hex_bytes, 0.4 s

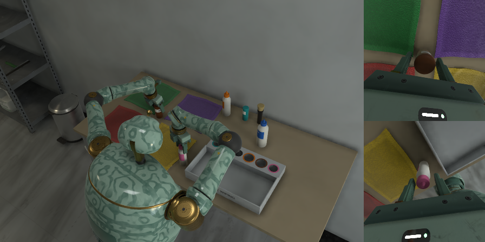R -102 1250 1106, 0 100 0, 55 1 -84, 49. L -240 1312 1471, 16 97 19, 73 1 -68, 62. Base. Camera 1379, -6 70 72, 100 8 0

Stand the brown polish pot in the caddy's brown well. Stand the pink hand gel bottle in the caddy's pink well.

8037FC7F97F97FA800A0C8048007FE7FF80F80180B800800800
